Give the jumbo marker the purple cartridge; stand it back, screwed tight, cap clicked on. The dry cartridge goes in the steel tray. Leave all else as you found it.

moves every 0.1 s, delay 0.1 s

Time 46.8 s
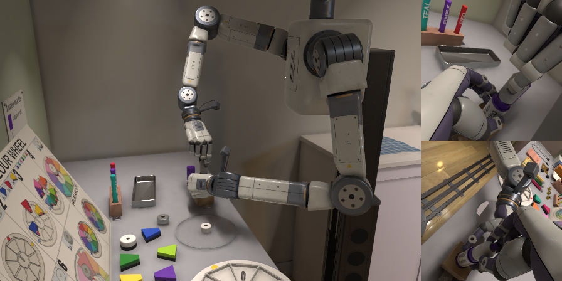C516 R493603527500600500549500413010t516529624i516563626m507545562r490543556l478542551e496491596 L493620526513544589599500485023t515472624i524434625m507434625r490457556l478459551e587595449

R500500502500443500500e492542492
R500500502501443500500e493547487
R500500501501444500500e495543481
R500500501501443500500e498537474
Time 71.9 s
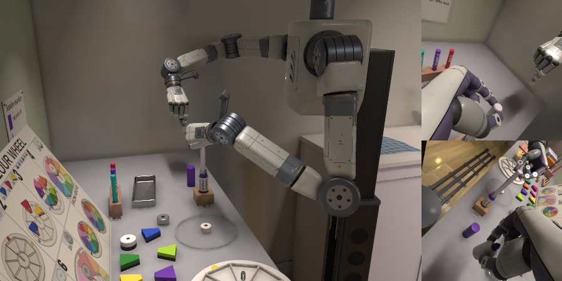C516 R472583586500600500535500406010t516530624i516565625m507545563r490543556l478542551e524514651 L492578526512546588599500486003t515466624i516441625m506456563r490459557l478459551e578595448

L468512513484495500500r500498499l500499500
L464523515482494500500
L463527515482494500500e461495512
Rt500517495i502483494 L463528515481494500500e460492509
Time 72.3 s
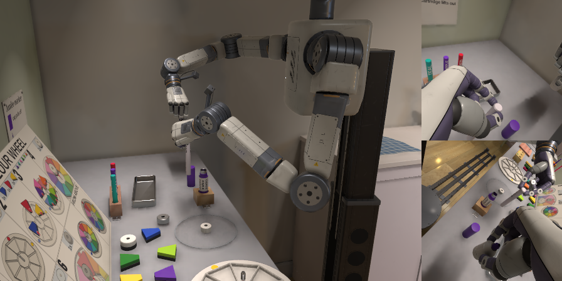C516 R472583586500600500535500406010t516530624i516565625m507545563r490543556l478542551e524514651 L478585531507564576600497494003t515466624i516441625m506455563r490457556l478458551e563595454

L463528515481494501500e456488504
L462526516481494501500e452483504
L460525516481493500500e450479506
L460521517482493500500e447473511
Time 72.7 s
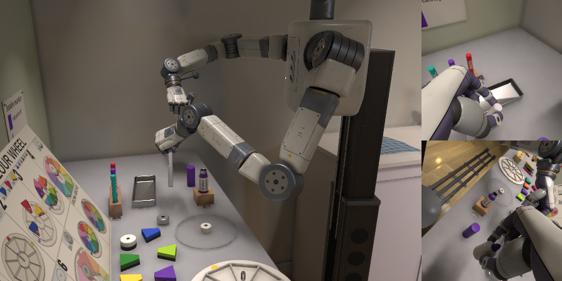C516 R472583586500600500535500406010t515530624i515564625m507545563r490543556l478542551e524514651 L462597537501583556600497503003t515466624i516441625m506455563r490457556l478458551e545590457

L459518517482494501500e450471519
L461512516483495501500e460475528
L466508514486495500500e470480533
L475505511489496500500
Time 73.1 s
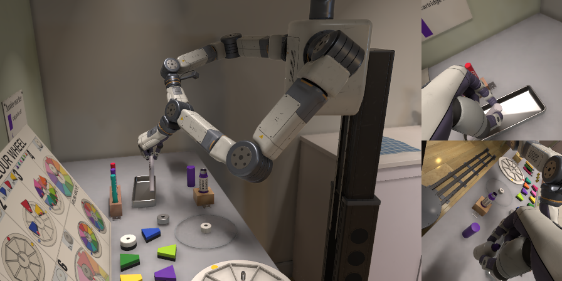C516 R472583586500600500535500406010t515530624i515564625m507545563r490543556l478542551e524514651 L445604543497594534599499512003t515466624i516441625m506455563r490457556l478458551e525579464

L484502507493498500500
L491501504496499501500
hold
hold
